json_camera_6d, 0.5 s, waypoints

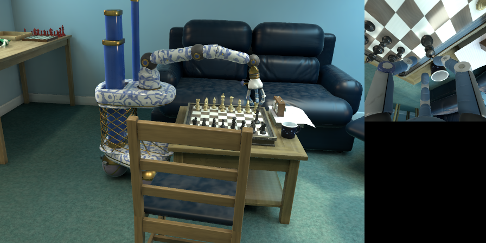R 451 -116 2107, 15 94 31, 95 -22 20, 38, tips 0 -27 147, 23 14 147, -23 13 147. Base. Camera 839, 3 -93 -36
{"arm": {"position": [0.451, -0.116, 2.107], "rotation": [-0.260, -0.267, 0.928, 0.954, -0.221, 0.203], "gripper": 0.038, "thumb": [0.000, -0.027, 0.147], "index": [0.023, 0.014, 0.147], "middle": [-0.023, 0.013, 0.147]}, "base": [0.000, 0.000, 0.000]}

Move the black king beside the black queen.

{"arm": {"position": [0.465, -0.120, 2.119], "rotation": [-0.243, -0.261, 0.934, 0.953, -0.244, 0.180], "gripper": 0.038, "thumb": [0.000, -0.027, 0.147], "index": [0.023, 0.013, 0.147], "middle": [-0.024, 0.013, 0.147]}, "base": [0.000, 0.000, -0.001]}
